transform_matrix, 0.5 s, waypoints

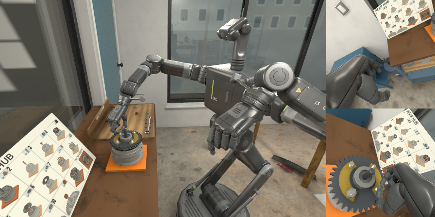R 584 -98 135, 0 0 -100, 84 55 0, 5, tips 18 32 106, 18 60 108, 7 45 62, -10 43 56, -22 42 51. L 361 360 301, 0 -1 -100, -100 1 0, 33, tips 15 -14 124, 15 -80 125, 6 -43 74, -10 -40 66, -21 -39 60. Base. Camera 672 671 617, -35 -83 -43, -92 39 0
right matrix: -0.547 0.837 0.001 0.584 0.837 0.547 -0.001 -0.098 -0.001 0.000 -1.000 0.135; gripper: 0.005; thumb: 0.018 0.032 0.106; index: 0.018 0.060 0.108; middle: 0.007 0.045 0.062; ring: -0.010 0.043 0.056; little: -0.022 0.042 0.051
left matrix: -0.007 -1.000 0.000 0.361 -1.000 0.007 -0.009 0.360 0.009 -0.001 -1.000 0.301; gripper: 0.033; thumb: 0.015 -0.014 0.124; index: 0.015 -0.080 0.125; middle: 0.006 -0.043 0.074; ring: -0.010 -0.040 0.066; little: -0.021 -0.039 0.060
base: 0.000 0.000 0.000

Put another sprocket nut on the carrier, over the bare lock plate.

right matrix: -0.546 0.838 0.000 0.584 0.838 0.546 -0.001 -0.099 -0.001 0.000 -1.000 0.126; gripper: 0.000; thumb: 0.018 0.036 0.104; index: 0.019 0.053 0.104; little: -0.021 0.041 0.051
left matrix: -0.007 -1.000 0.001 0.361 -1.000 0.007 -0.009 0.360 0.009 -0.001 -1.000 0.300; thumb: 0.014 -0.013 0.124; middle: 0.007 -0.043 0.074
